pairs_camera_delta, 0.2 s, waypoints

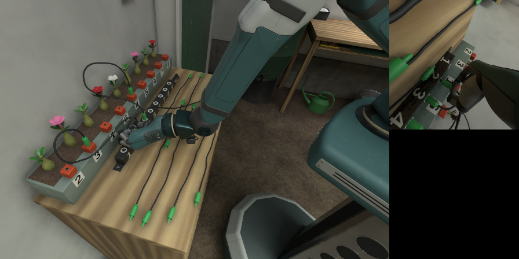R -198 -2 561, -74 -28 61, -64 58 -51, 0, tips 18 38 107, 19 51 108, 7 45 62. Base. Camera 1335, 6 -69 -72

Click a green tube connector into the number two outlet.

position x=+0 y=+3 z=+3 rotation rx=+0.0 ry=+0.3 rz=+0.0 thumb thumb_x=+2 thumb_y=+14 thumb_z=-8 index index_x=+3 index_y=-12 index_z=-8 middle middle_x=+0 middle_y=-1 middle_z=+1 | base forward=+0 left=+0 turn_left=+0.0
